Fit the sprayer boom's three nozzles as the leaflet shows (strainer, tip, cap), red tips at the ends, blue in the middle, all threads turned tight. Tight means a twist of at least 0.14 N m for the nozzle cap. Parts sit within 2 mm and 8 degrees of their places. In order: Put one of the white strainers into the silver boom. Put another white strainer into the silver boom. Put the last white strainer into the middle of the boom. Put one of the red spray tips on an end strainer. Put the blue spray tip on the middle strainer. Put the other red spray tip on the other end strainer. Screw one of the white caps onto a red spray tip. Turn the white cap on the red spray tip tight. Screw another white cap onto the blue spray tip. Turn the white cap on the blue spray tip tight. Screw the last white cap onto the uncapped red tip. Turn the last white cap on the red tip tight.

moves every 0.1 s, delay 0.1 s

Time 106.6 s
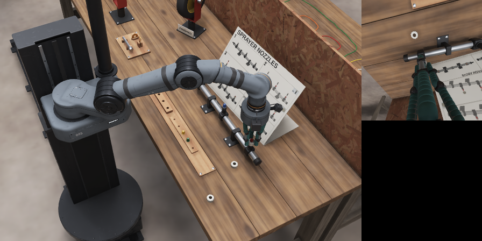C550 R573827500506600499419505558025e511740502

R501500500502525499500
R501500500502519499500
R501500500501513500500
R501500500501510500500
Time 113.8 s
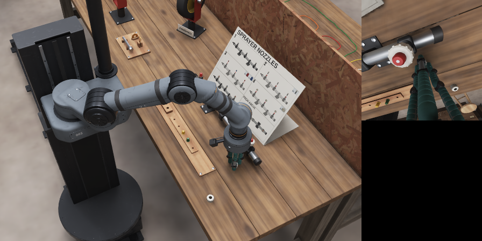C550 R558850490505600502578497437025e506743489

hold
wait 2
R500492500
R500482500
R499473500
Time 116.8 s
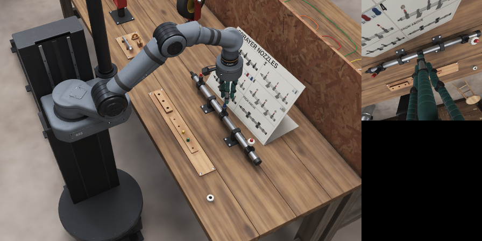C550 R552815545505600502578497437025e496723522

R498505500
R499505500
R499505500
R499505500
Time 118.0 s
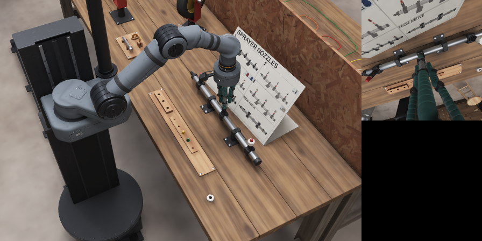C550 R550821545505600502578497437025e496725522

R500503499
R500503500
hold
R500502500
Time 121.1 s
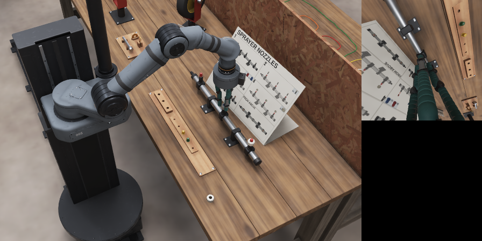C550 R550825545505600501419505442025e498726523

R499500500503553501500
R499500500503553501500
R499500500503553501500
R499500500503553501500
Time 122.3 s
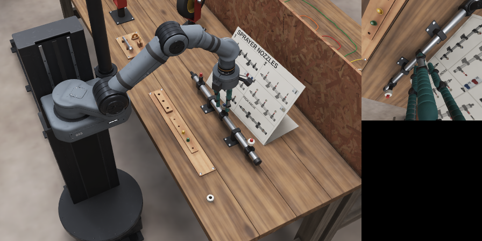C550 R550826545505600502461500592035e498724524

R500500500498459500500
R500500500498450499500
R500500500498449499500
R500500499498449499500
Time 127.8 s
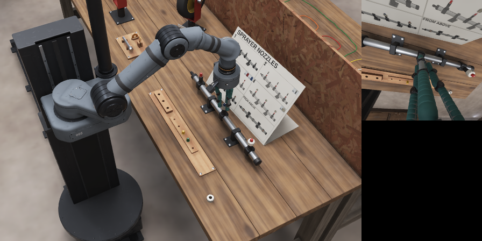C550 R550826545505600501599495486025e497726523

R500500500503551501500
R500500500503551500500
R500500499503552500500
R500500499503552501500e499502496
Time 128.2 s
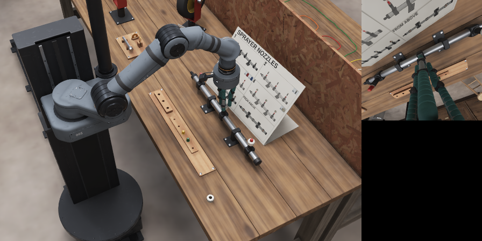C550 R550826545505600501561498421025e498726523

R500500500503551501500
R499500500503551500500
R499500500503551500500
R499500500503551501500
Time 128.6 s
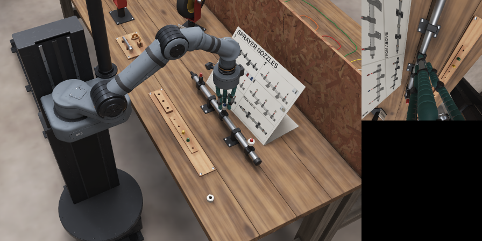C550 R550826545505600501497501400025e498726523

R500500500503551501500
R500500500503552501500
R499500500503552500500
R499500500503551500500
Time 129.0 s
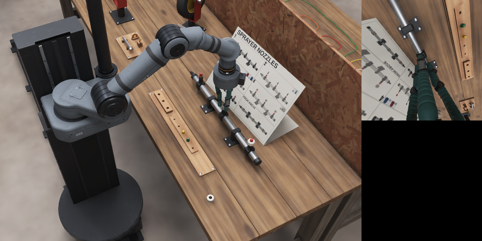C550 R550826545505600502421505439025e498726523

R500500500503551501500
R500500500503551501500
R499500500502551501500
R499500500502552501500
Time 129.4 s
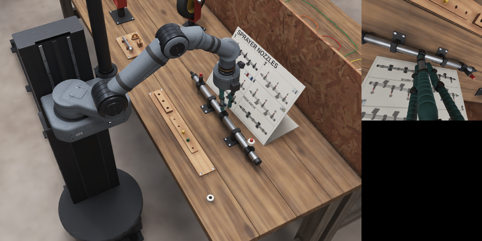C550 R550826545505600502400505502025e498725523

R499500500503552501500
R499500500503551501500
R499500500503548501511
R499500500502530501500
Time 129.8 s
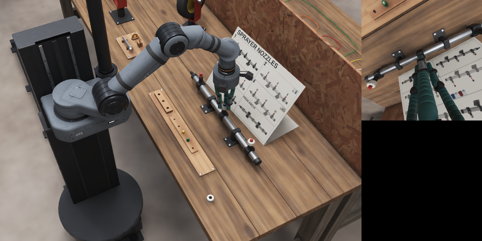C550 R550826545505600501437502578025e498725524

hold
R501500500500501500500
R501500500500496500500
R500500500499478499500
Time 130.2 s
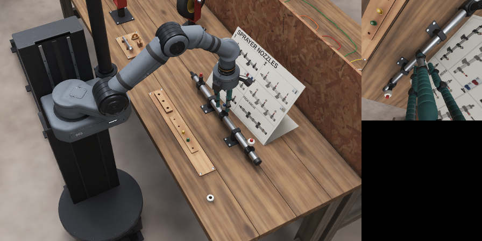C550 R550826545505600502460500592036e498725524

R500500499498459499500
R500500499498450499500
R500500501498449500500
R500500501498449499500
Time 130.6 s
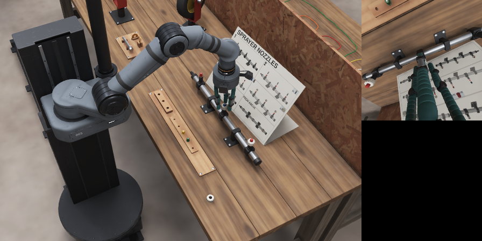C550 R550826545505600502420503560036e498725523

R500500500498449499500
R500500499498449499500
R501500500498448499500
R501500500498448499500
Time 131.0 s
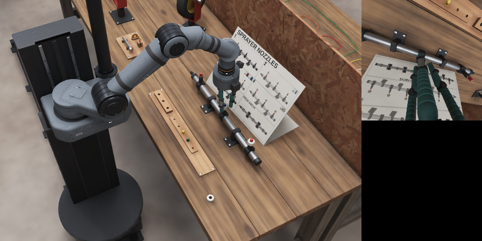C550 R550826545505600502400505497036e498725523

R500500500497449499500
R499500500497449499500
R500500500498449500500
R500500500498449500500
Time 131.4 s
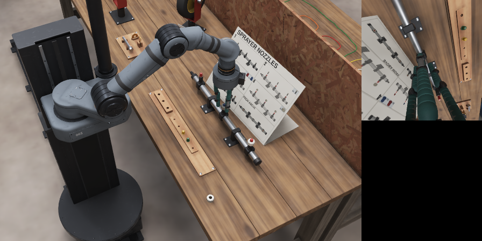C550 R550826545506600502439505421036e497726523

R500500500498449499500
R500500500498449499500
R500500500498449499500
R500500500498449499500
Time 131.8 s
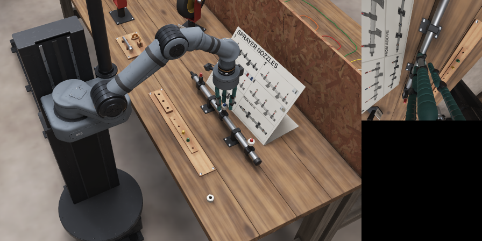C550 R550826545505600502512501401036e497726522

R500500500497449499500
R500500500497449499500
R500500500497449500500
R500500499498449500500
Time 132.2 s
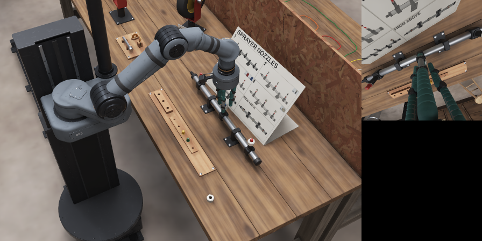C550 R550826545506600502578497437036e497726522

R500500500498448499500
R500500500498448499500
R500500500497449499500
R501501500497449499500
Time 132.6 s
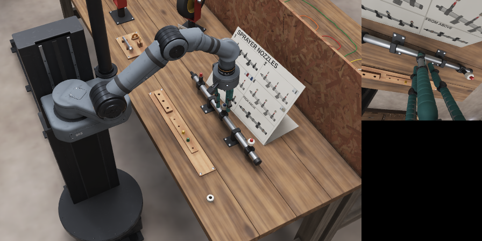C550 R550826545505600502600495501036e497727522

R500500501498449499500
R500500500498449500500
R500500500498452499500
R500500500498470499500
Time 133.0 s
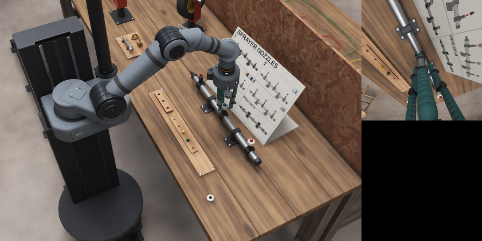C550 R550826545505600502563495577036e497727522

R500500500499490500500
R500500500
R500500500500500500483
hold
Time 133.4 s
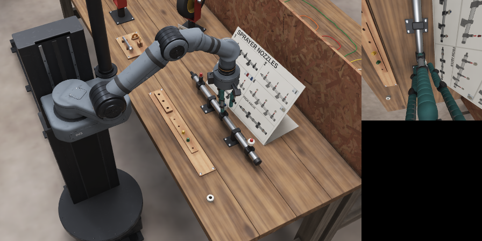C550 R550826545505600502541496591036e497727522

hold
hold
hold
hold
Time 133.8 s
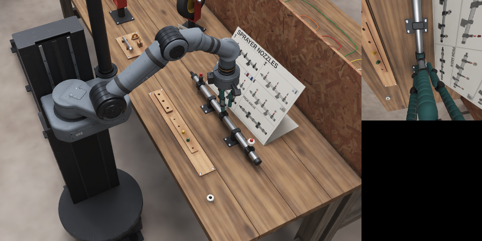C550 R550826545505600502540496591026e497727522

R500500500500500500493
hold
hold
hold
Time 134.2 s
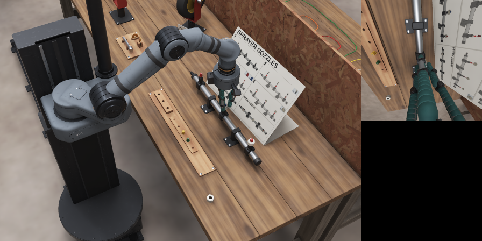C550 R550826545505600502541496591025e497727522

hold
R500500500501522500500
R500500500502543501500
R500500500503551501500
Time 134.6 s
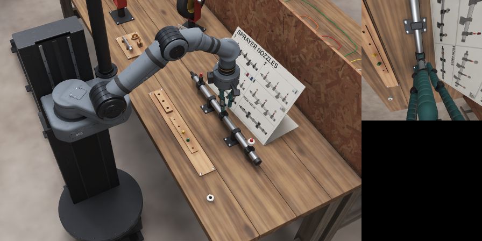C550 R550826545506600501552496585025e497727522

R500500500503551501500
R500500500503551501500
R500500500503552501500
R500500500503552500500
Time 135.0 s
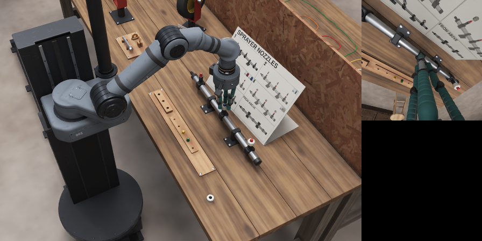C550 R550826545505600501597495525025e498727523

R500500500503551500500
R500500500503551500500
R500500500503551501500
R500500500503551501500
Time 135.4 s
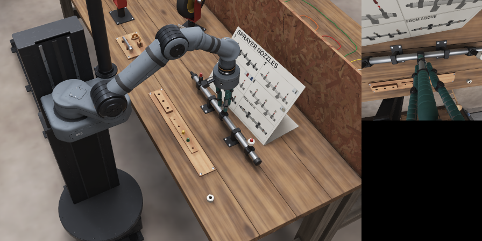C550 R550826545505600501586496449025e498727523

R500500500503551500500
R500500499503551500500
R500500499503551500500e498501496
R500500500503552501500
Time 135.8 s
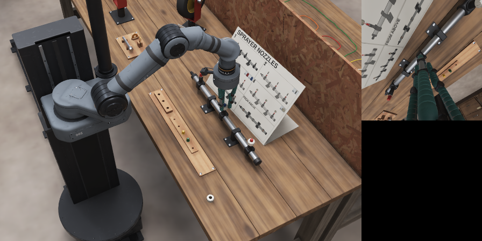C550 R550826545505600501536499407025e498726523

R500500500503552501500
R500500500503551500500
R499500500503551500500
R500500500503551500500
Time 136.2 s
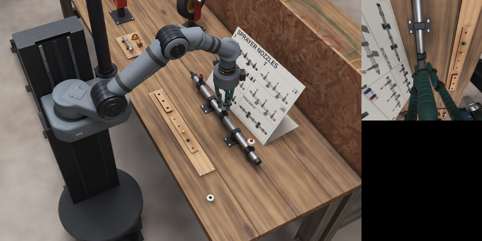C550 R550826545505600501451504413025e498727523

R500500500503551501500
R500500500503551501500
R500500500503552501500
R500500500503552501500
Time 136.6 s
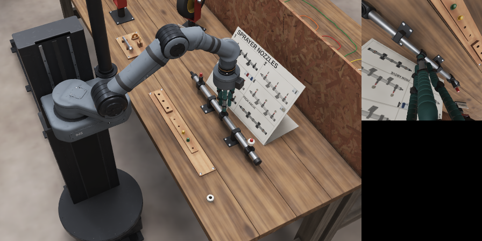C550 R550826545505600502404505472025e498726523

R499500500503551501500
R499500500502551501500
R499500500502551501500
R499500500503551501500
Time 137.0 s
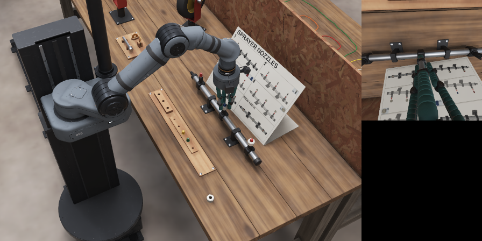C550 R550826545505600502412504548025e498725524

R499500500503548501511
R499500500502530501500
R500500500501511500500
hold
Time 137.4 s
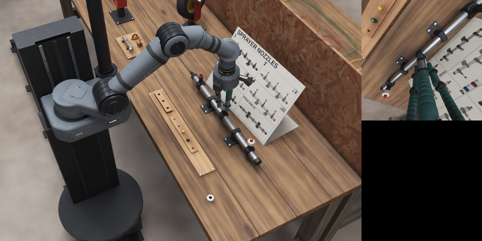C550 R550826545505600502456501590028e498725524

R500500500500496500500
R500500500499478500500
R500500500498458499500
R500500500498450499500
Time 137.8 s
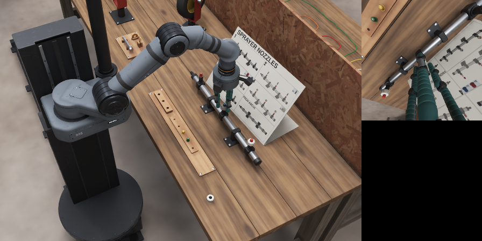C550 R550826545505600502448501585036e498725524

R500500500498449499500
R500500500498449499500
R500500500497448499500
R500500500497448499500
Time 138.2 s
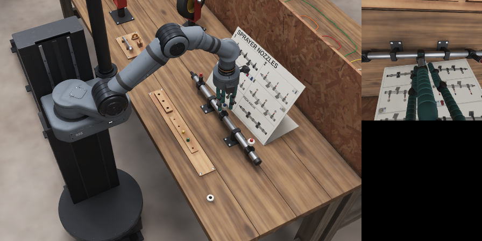C550 R550826545505600502403505525036e498725523

R500500500498449499500
R501500500498449499500
R501500500498449500500
R500500500498449500500
